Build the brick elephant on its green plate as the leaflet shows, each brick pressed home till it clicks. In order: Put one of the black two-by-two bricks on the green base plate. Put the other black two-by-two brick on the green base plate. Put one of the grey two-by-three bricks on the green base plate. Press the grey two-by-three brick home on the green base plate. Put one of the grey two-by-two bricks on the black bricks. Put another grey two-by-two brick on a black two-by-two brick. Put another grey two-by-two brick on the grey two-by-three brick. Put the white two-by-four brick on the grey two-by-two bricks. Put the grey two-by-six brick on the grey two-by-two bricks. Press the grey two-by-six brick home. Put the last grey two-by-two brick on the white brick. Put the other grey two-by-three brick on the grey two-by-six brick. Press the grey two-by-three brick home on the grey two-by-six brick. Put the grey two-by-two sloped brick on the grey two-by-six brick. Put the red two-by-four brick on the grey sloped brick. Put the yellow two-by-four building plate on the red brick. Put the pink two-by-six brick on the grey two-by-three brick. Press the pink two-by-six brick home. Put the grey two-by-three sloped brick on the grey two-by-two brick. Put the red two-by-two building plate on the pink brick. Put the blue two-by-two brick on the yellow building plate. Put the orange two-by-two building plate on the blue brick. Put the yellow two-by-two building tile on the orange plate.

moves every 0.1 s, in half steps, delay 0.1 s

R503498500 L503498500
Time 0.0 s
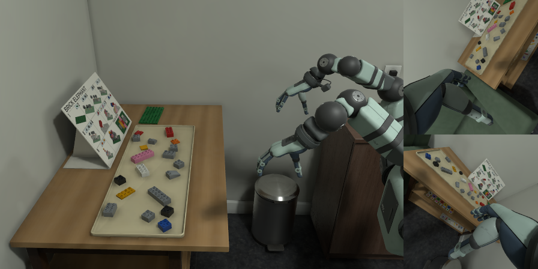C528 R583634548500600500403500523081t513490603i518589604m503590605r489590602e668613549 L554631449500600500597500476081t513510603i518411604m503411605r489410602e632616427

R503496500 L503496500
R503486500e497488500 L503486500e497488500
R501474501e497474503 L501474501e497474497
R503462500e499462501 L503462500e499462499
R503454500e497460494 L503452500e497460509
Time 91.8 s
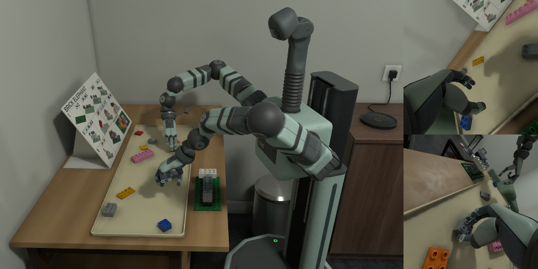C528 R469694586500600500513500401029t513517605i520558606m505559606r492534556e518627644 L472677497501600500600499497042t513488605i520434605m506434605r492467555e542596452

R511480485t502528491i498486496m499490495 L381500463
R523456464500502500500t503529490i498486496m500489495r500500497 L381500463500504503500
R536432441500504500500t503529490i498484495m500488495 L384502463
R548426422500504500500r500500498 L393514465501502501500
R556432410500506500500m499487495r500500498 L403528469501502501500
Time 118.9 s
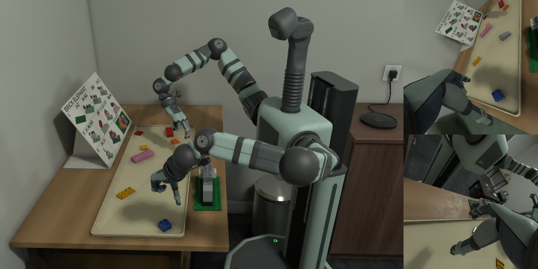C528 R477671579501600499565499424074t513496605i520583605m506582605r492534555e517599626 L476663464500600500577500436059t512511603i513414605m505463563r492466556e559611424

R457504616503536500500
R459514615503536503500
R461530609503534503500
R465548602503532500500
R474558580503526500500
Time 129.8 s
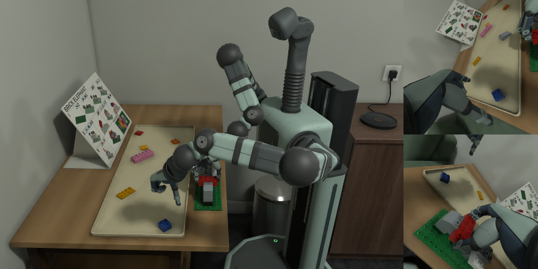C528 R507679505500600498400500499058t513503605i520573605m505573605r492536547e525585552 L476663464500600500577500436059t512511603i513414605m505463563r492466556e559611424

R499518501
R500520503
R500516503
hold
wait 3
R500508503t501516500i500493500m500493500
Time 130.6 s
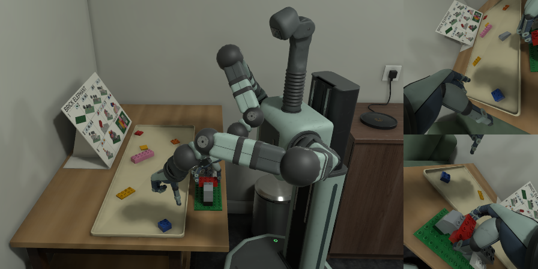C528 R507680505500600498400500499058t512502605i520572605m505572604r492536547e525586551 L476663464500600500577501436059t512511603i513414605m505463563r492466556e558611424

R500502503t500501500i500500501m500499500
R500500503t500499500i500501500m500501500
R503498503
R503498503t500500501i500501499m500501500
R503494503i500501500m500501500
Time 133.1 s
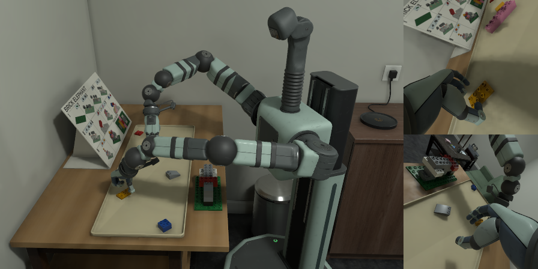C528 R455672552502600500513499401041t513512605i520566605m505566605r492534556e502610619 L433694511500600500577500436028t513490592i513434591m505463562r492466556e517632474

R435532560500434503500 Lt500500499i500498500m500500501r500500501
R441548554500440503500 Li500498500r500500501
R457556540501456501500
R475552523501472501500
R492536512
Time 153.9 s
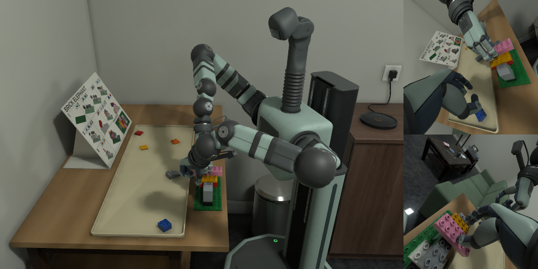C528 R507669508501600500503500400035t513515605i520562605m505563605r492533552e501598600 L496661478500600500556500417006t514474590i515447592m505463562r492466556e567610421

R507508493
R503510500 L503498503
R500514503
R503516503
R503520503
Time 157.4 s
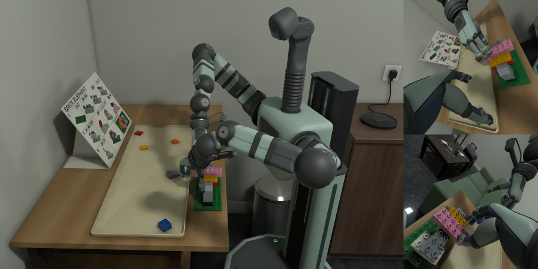C528 R502666514500600500500500400034t513516605i520563605m505563605r492534555e502599605 L496661478500600500556500417081t513510603i520412605m505410605r492466556e567610421

R434500600500508500500e520544590 L483498550
R433500601500510500500 L473500576
R431502603500510500500 L464502597e428488548
R430500601501510501500 L460508610t500492502i500503501m500503500
R431500600501510501500 L460522613t500488502i500506501m500506500
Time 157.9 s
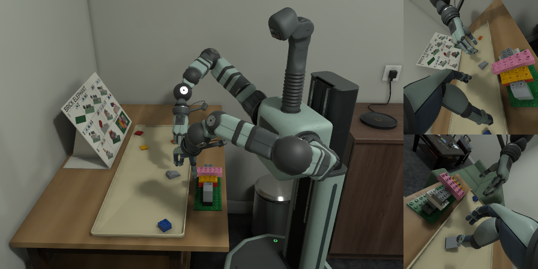C528 R482666542501600499491499400035t513516605i520563605m505563605r492534555e509610628 L489661497501600500556499417081t513510603i520412605m505410605r492466556e555607429

R432500598501510501500 L460538613t500486501i500509500m500509500
R431500600501510501500 L458558612t500487500i500509499m500511500
R431500600503510500500 L458572609t500489500i500506499m500511500e416538583
R432500598503510500500 L464578600t500495500i500506499m500511500
R432498596501510501500 L472576583t500495500i500505500m500511500
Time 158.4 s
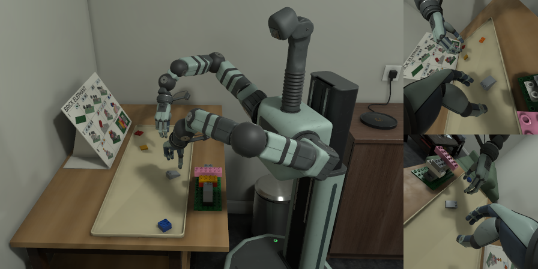C528 R463667570501600500481500402035t513516605i520563605m505563605r492534555e515617639 L477676528501600500555499417055t513492605i520424605m505424605r492466556e533610451

R434498597501510501500 L482564554i500505500m500505500
R432498598501510501500 L491548527i500505500m500504500
R432498598501510501500 L497528509t500501500i500501500m500501500
R432502598501510501500 L500514500t500494500i500503500m500504500r500500499
R432510598501510501500 Lt500499500m500501500r500500499
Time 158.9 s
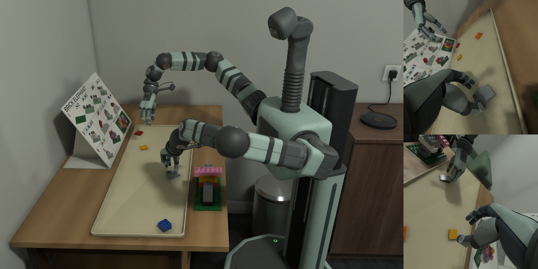C528 R443667597500600499472500404035t513516605i520563605m505563605r492534555e514615636 L473690539501600500556500417045t513489605i520431605m505433605r492466556e523618463

R434522597501510501500 Lt500496500m500502500
R438542590501510501500e433536446 Lt500502500i500502500m500499500r500500501
R447554577501510501500 Lr500500501
R465556552
R484544529501504501500 L504498498
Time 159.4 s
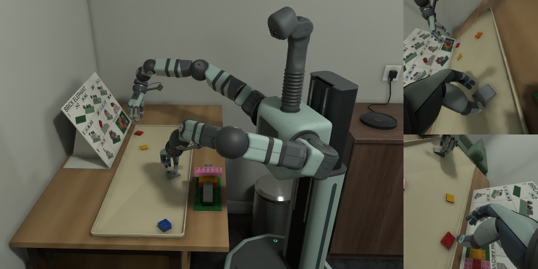C528 R426678621501600500464500407035t513516605i520563605m505563605r492534555e499621624 L473690539501600500556500417041t513487605i520433605m505434605r492466556e523618463

R496526513
R503512503
hold
hold
hold
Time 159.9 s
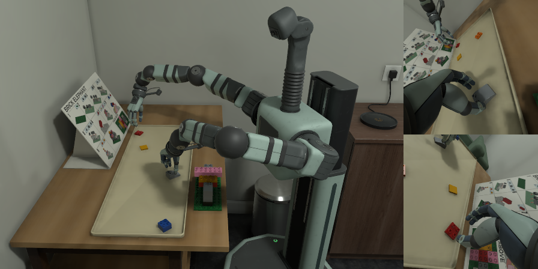C528 R425683623500600500463500407035t513516605i520563605m505563605r492534555e497627623 L473690539500600500556500417042t513488605i520433605m505433605r492466556e523618463

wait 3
R507496496 L504498498
hold
L503498497
hold
R503498497
hold
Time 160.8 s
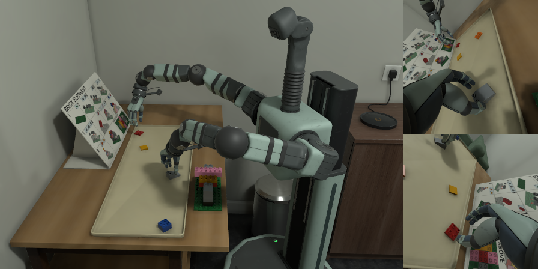C528 R425683623500600500463500407035t513516605i520563605m505563605r492534555e497626623 L473690539500600500556500417042t513488605i520433605m505433605r492466556e523618463

Rt500497500i499504501m500497498
Rt500489501i498512502m499485490
Rt500480500i495518500m499475473
Rt500478499i495521498m500478465
Rt500483498i495515497m501488469
Rm501498483
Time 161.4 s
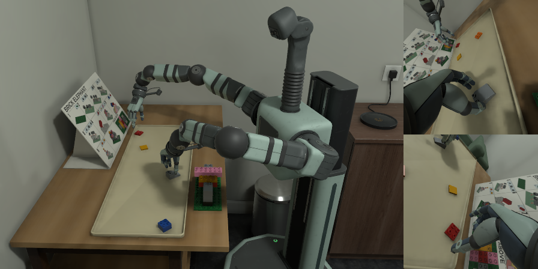C528 R425683623500600500463500407053t513495605i515584605m505537575r492534555e497626623 L473690539500600500556500417042t513488605i520433605m505433605r492466556e523618463

Rm500500493
Rm500500497
hold
L504506498
L504514498
L504520498
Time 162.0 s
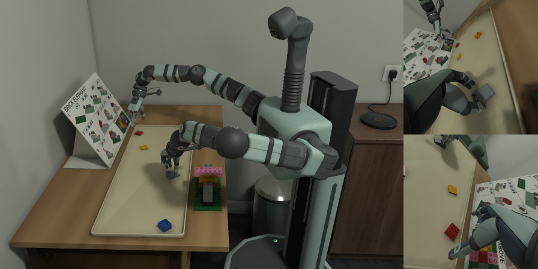C528 R425683623500600500463500407061t513490603i513589604m505537563r492534555e497626623 L474691539500600500556500417042t513488605i520433605m505433605r492466556e523619462

L504520498t500498500i500502500m500502500
L503516497t500495500i500505500m500505500
Rt500506501i500498500 L501510499
Rt500509500i499495502 L503506500t500495500i500505500m500505500
R504500498t500512495i499492501 Lt500496500i500505500m500505500
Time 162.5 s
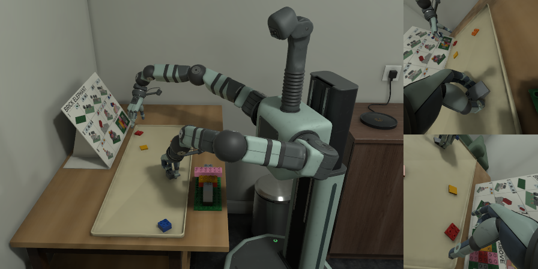C528 R425683623500600500463500407057t513492604i513588604m505537563r492534555e497626623 L474695539500600500556500417033t513484605i520438605m505438605r492466556e522621462

R504510498t500512490i500491496 L501500499t500496500i500505500m500505500
R504524498t500511487i500489491 Lt500501500i500505500m500502500
R504536498t500508491i500490487 Lt500490498i500504499m500504499r500500499
R504542498i500491490 L504498498t501479494i499508498m500508497r500500497
R504532498t500503498i500497494 L508490497499496501500t503470489i498512496m500512495
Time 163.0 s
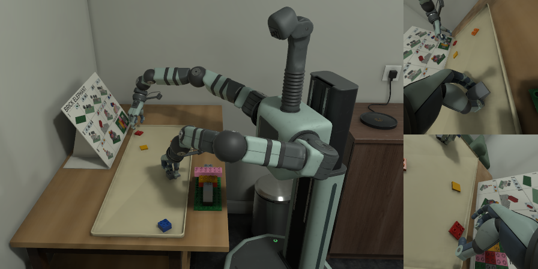C528 R425689623500600500463500407032t513509592i513571595m505537563r492534555e497629624 L474696539501600500556500417028t513482605i520442605m505441605r492466555e522621463

R504516498t500501500i500499500 L515476492500490503500t503472490
R504504498t500504499i500497499m500500499 L533450485501476501500t503472490i498515495m499514494r500500498e518472478
Rt500501500i500498500m500500499 L552424477500460500500r500500498e532450475
Rm500500501 L567410469500448500500r500500498
Rm500500501 L579404465500438500500
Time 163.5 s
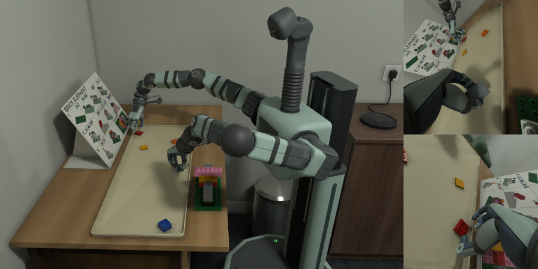C528 R425693623500600500463500407026t513513591i513567592m505537562r492534555e497631625 L482683535500600500573500432026t513480604i519442605m505442605r492466552e527614458

L584412463501434499500m500514495r500500498
R504498498 L582428465501434499500
L575456466500440500500
L568480471500446500500i499514496r500499498
L547502479499462499500e531458540
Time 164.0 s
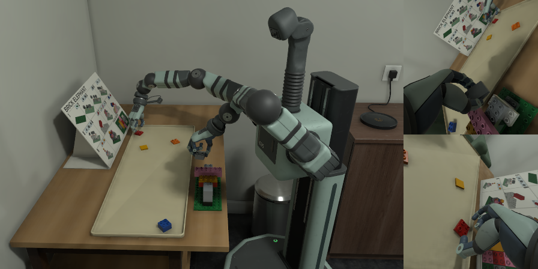C528 R425693623500600500463500407027t513512591i513567592m505537563r492534555e497631625 L503666525499600500599501484026t513480604i519442605m506442605r492466549e542592461

L528516488499478499500e517476532
L514520494501490499500e501494517
L506516497r500499499e492504509
L504508498e493504504
Le496504504
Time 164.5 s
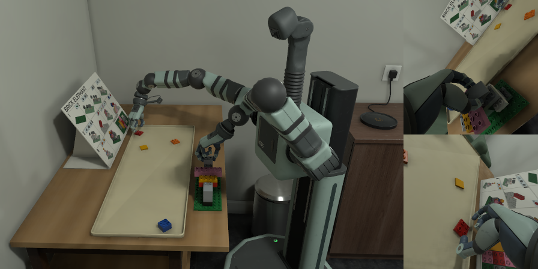C528 R425693623500600500463500407027t513512591i513567592m505537563r492534555e497631625 L508669523500600500600500499026t513480604i520442605m506442605r492465547e546586468

hold
hold
hold
L501500499
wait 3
L501504499500498500500
L499508499
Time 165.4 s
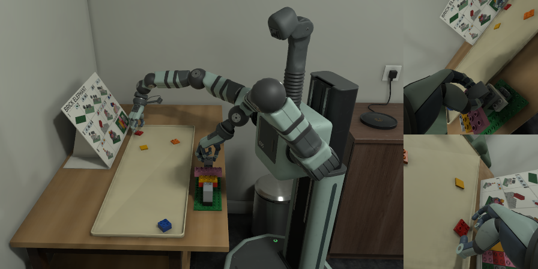C528 R425693623500600500463500407027t513512591i513567592m505537563r492534555e497631625 L508670523500600500600500499026t513480604i520442605m506442605r492464547e546587468

L500514500
L501516499
L504518496501500501500
L504520496
L506516497
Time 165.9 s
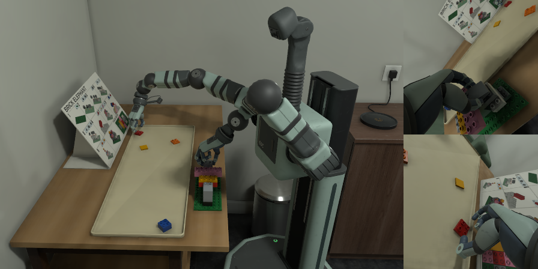C528 R425693623500600500463500407027t513512591i513567592m505537563r492534555e497631625 L508674522500600501600500499026t513480604i520442605m506442605r492464547e544588469

L506510497
L500506497
L497502497
L500500497
L506500497
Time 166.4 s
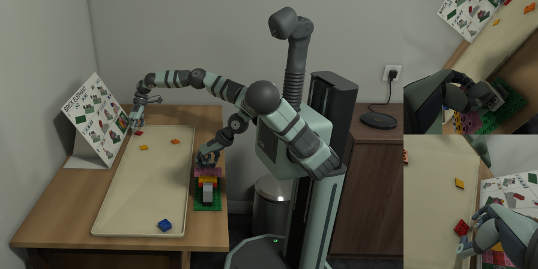C528 R425693623500600500463500407027t513512591i513567592m505537563r492534555e497631625 L508676522500600501600500499026t513480604i520442605m506442605r492464547e542589470

hold
L503502500
L499500499
L496500499t504472490
L501500499
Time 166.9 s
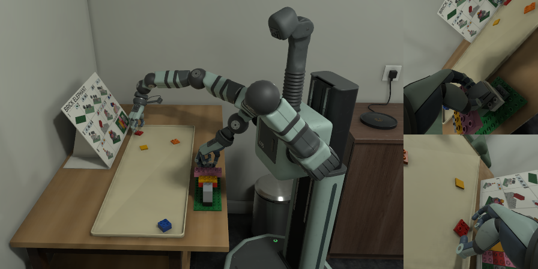C528 R425693623500600500463500407027t513512591i513567592m505537563r492534555e497631625 L507676522500600501600500499026t513480604i520442605m506442605r492464547e542589470

L510502498
L508508500
L503514500
L501520499
L503522500
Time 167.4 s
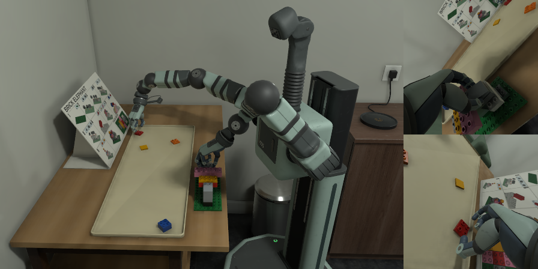C528 R425693623500600500463500407027t513512591i513567592m505537563r492534555e497631625 L508677522499600501600501500026t513480604i520442605m506442605r492464547e542589470

L503520500
hold
hold
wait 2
R500506497 L503510500t501485496i499507498m499507498
R500514494 L504502498t500499500i500500501m500501500
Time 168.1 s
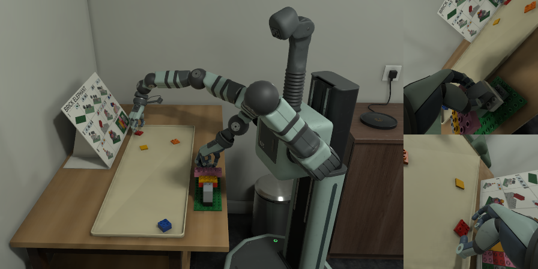C528 R425693623500600500463500407027t513512591i513567592m505537563r492534555e497631625 L508677522499600501600501500026t513480604i519442605m506442604r492464547e541589470

R500520497 L503500500t500501500i500499500m500499500
R503518500 L504498498
R504514498 L504496498t500500499i500499500m500499500
R506508497t500502500i500498500 L504494498
R504504498t501505500i501495500 L503486500t500503500i500496500m500496500e500502494
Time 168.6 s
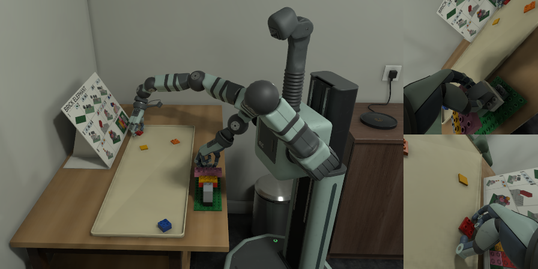C528 R425699623500600500463500407027t513512591i513567592m505537563r492534555e497634626 L508677522500600501600500499030t513483604i520440605m506440605r492464547e542589470

R503502500 L501474499t500508500i500493500m500492500r500501504
Ri501495500 L500462494500498500500t500506501
R504502498i500495500 L497454489500496500500t500503500i500497500m500497500r500500505
Ri500495500 L485468469500488500500r500501505
Rt500501500i501495500 L468486446500480500500t500499500
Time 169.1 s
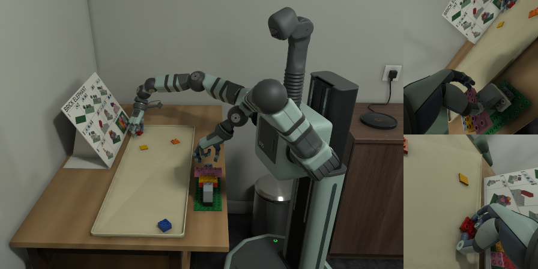C528 R425699622500600500463500407019t514517591i514561591m505537563r492534555e497634626 L507668520499600501600500502043t513489604i520433605m506433605r492465552e546587467

Rt500502500i501495500 L454498421500472500500r500501503e509504467
Rt500503500i500500501 L442502401499466499500e510504469
Rt500502499i500498499m500500499 L439502396499462499500e502512466
R504500501t500504498i500496498m500500497r500501498 L438508393500462500500
R503496500t500505498i501493498r500500497 L437526392499462501500
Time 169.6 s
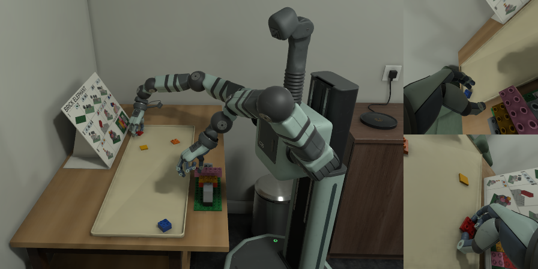C528 R425699622500600500463500407017t514518591i514560591m505537562r492534555e497634626 L492668497500600501595499532042t513488604i520434605m506433605r492466555e549588457

R503490500m500500497 L438542393499462501500
R501484499t501506499m500500497r500500498 L443558403499464501500
R504474496i501493498r500500498 L450570412499468501500
R510448490500498500500m500500497r500500498 L465568437499478501500
R516420480r500500498e508454497 L480556462499486501500
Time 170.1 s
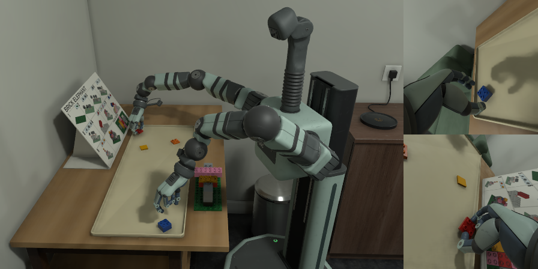C528 R425695622500600500463500407016t514519591i514558591m505537558r492534551e497633626 L475682471500600500580500561042t513488604i520434605m506434605r492466555e541598451

R534404455500496500500e526438510 L494534483
R554404430500494500500m500500498r500500498e545436525 L500516494
R569416414500492500500 L504504498500500500500
R575432403500490500500
R576460398499488499500t500507497m500501498r500501499
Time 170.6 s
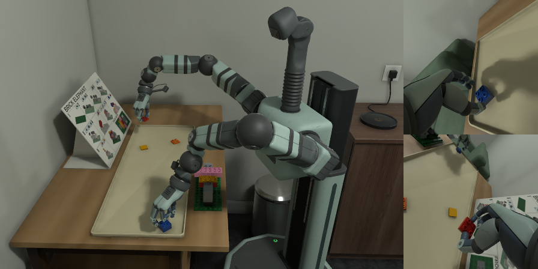C528 R437672606499600500468500405016t514518591i514558591m505537555r492534549e507618632 L473689467500600500577500564042t513488604i520434605m506434605r492466555e536604451

R577484397499490499500
R577496397499490499500
R577498397500490500500
R579498396500490500500r500501499
R579498396499488499500
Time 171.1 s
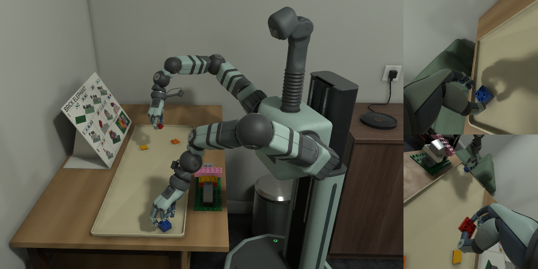C528 R458668578500600501477501403017t514519591i514558591m505538553r492535548e516620640 L473689467500600500577500564042t513488604i520434605m506434605r492466555e536604451

R579498398499488499500
R577498400499490499500e482488481
R577498400499490499500
R576498398499490499500
R576498398500490500500
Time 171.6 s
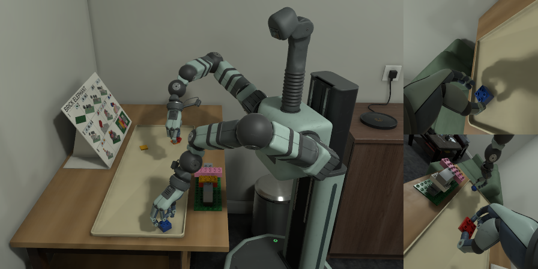C528 R478668551500600501487501401017t514519591i514558591m505538553r492536547e513616636 L473689467500600500577500564042t513488604i520434605m506434605r492466555e536604451

R579498398499490501500
R577498400497490500500
R576498401499490499500e466462416
R571498407500492500500e470466412
R564498417500492500500
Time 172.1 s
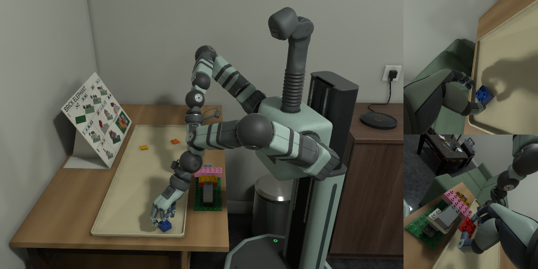C528 R499668524500600501496501400017t514519591i514558591m505538553r492536547e505604618 L473689467500600500577500564042t513488604i520434605m506434605r492466555e536604451

R545500441
R526502467497498500500
R512508487
R504510498
R501508501
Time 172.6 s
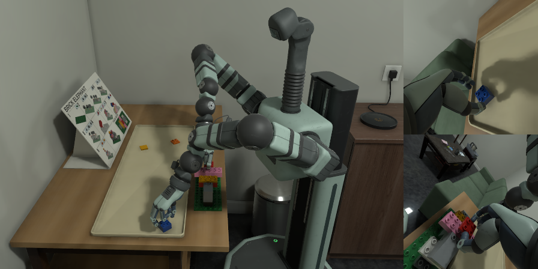C528 R508670512500600500500500400017t514519591i514558591m505538553r492536547e502599603 L473689467500600500577500564042t513488604i520434605m506434605r492466555e536604451

hold
hold
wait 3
R499500501
hold
hold
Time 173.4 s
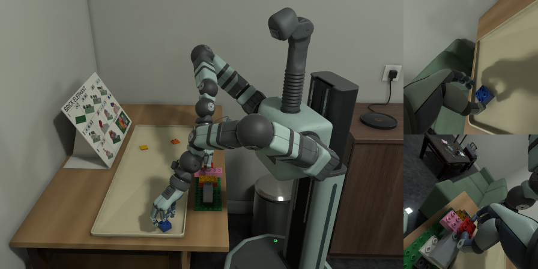C528 R507670512500600500500500400017t514519591i514558591m505538553r492536547e501600603 L473689467500600500577500564042t513488604i520434605m506434605r492466555e536604451

R501498501
hold
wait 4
R503502500507498498500
R503504497513498495500
R503504497515498495500
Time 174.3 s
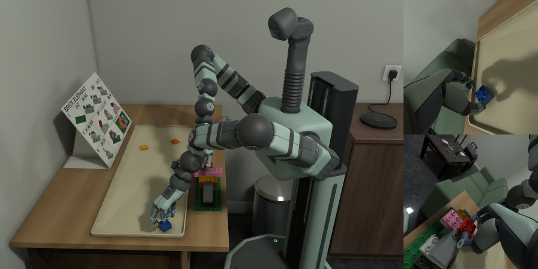C528 R507671512501600502500502400017t514519591i514558591m505538553r492536547e501599602 L473689467500600500577500564042t513488604i520434605m506434605r492466555e536604451

R503506497515498495500
R501508499508498497500
R501510501
R503510503
R503510503
